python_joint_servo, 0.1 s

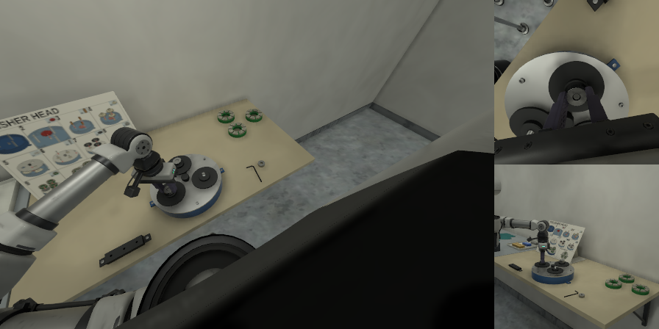R joints -75 93 88 127 86 90 155, 617 74 96, 0 0 -100, 46 89 0, 30. Torso joints 616. Base. Camera 236 -35 601, 54 -29 -79, -47 -88 0
arm.servo_j([-1.307, 1.625, 1.532, 2.218, 1.505, 1.565, 2.704])
arm.gripper.move(0.030)
torso.move(0.616)
base.move(0.000, 0.000, 0.000)

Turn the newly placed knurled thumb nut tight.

arm.servo_j([-1.307, 1.621, 1.528, 2.219, 1.505, 1.569, 2.898])
arm.gripper.move(0.001)
